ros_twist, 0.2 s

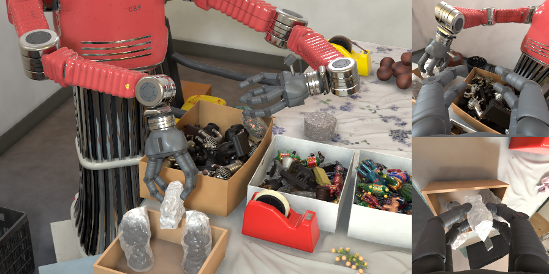R 748 11 147, 48 7 -88, 49 81 33, 23, tips 19 -22 145, 18 17 145, -18 25 146, -18 -27 146. L 592 228 283, -31 -91 -27, -95 30 6, 51, tips 19 34 146, 18 -33 147, -18 -33 147, -18 34 147. Camera 1972 -308 1042, -82 26 -51, 29 96 2

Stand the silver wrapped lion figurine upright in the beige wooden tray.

right_twist: {linear: {x: 0.036, y: -0.030, z: -0.122}, angular: {x: -0.04, y: -0.02, z: 0.05}}
right_gripper: {position: 0.009}
right_thumb: {thumb_x: 0.000, thumb_y: 0.000, thumb_z: 0.000}
right_index: {index_x: 0.000, index_y: 0.000, index_z: 0.000}
right_middle: {middle_x: 0.000, middle_y: 0.000, middle_z: 0.000}
right_ring: {ring_x: 0.000, ring_y: 0.000, ring_z: 0.000}
left_twist: {linear: {x: 0.000, y: 0.000, z: 0.000}, angular: {x: 0.00, y: 0.00, z: 0.00}}
left_gripper: {position: 0.051}
left_thumb: {thumb_x: 0.000, thumb_y: 0.000, thumb_z: 0.000}
left_index: {index_x: 0.000, index_y: 0.000, index_z: 0.000}
left_middle: {middle_x: 0.000, middle_y: 0.000, middle_z: 0.000}
left_ring: {ring_x: 0.000, ring_y: 0.000, ring_z: 0.000}
